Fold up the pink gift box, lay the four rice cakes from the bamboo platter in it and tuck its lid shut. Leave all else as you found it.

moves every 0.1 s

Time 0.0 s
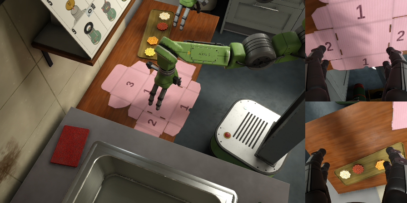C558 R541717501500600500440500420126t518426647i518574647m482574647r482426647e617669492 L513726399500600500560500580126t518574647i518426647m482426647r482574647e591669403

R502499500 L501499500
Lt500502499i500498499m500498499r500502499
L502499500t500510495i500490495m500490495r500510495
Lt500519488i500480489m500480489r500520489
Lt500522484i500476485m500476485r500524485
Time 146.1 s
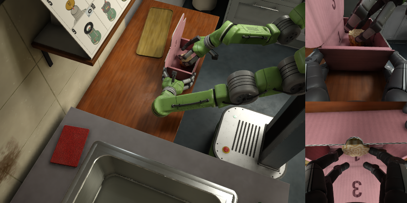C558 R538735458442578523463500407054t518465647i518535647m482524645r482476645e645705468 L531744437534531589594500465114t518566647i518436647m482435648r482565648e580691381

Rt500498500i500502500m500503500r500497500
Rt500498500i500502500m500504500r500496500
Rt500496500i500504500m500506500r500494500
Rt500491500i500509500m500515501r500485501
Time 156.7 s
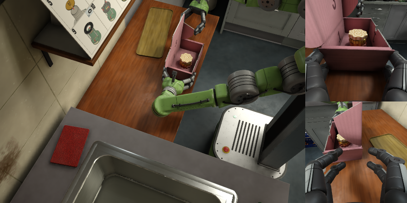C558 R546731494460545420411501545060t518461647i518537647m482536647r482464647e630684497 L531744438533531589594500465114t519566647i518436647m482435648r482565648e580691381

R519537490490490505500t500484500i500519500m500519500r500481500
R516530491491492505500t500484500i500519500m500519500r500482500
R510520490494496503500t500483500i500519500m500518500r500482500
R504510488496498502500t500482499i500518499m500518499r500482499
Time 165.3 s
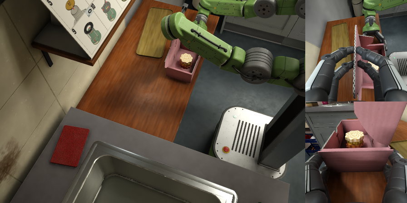C558 R547744477465530411407500536116t518432647i518564647m482564648r482435648e627691494 L526695460511569571591522465000t518505645i518491646m482495645r482509646e589675392

L503501496507501517500
L503502495510501523500
L502504495511501527500
L501507496511500529500t500500501i500508497m500500499r500491497
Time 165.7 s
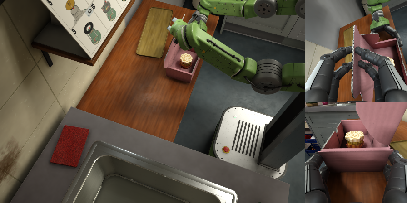C558 R547744477465530411407500536116t518433647i518564647m482564648r482435648e627691494 L527696459490559580577556469000t518503644i518488647m482496644r482511646e601684388

L500510497512499529500i500513495r500489496
Rt501521504 L498514498512500530500t500502502i500513495
L496517499512500531500t500501500i500514494m500502500r500487495
L494519500511500529500t500500499m500504499
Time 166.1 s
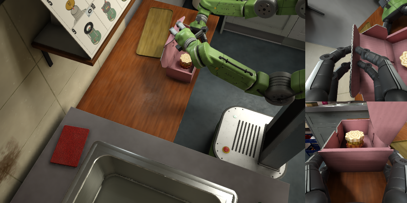C558 R547744476465530411407500537116t519433647i518565647m482565648r482435648e627691494 L525700459469535588547587482002t518505646i518487648m482493645r482509646e615696384

L493519501509500526500m500506499r500488494
L491518502508500523500
L490518502508500520500
L491517501507500517500
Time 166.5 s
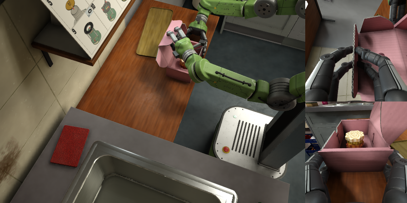C558 R547744477465530411407500537116t519433647i518565647m482564648r482435648e627691494 L521706461462513592517598493000t518505645i518489647m482493646r482508645e619703383

L493514501505499513500t500499500m500504497r500493498
L496509500503499508500t500498500m500505497r500491498
Lt501497499i500512495m500506496
Lt501496499m500509495r500490497
